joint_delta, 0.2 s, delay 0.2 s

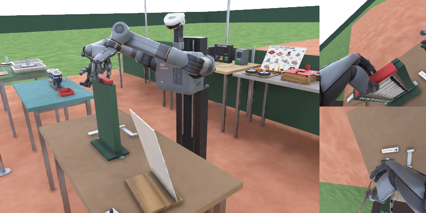R joints 111 101 -104 113 -77 37 9, 609 -229 324, 92 40 -4, -4 -1 -100, 36, tips 17 20 124, 26 72 125, 6 73 125, -13 41 67. L joints 93 41 -55 88 71 -87 50, 643 -12 364, -1 0 -100, -96 28 1, 28, tips 16 -24 124, 25 -68 125, 6 -68 125, -14 -43 57. Torso joints 585. Base. Camera 1345 895 612, -73 -60 -34, -63 78 -3

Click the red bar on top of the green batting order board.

R500501500500500500500501t500500500i500501500m500500500r500500500 L507498503493505494496517t501510500i501491500m500489500r500501504 B500500500
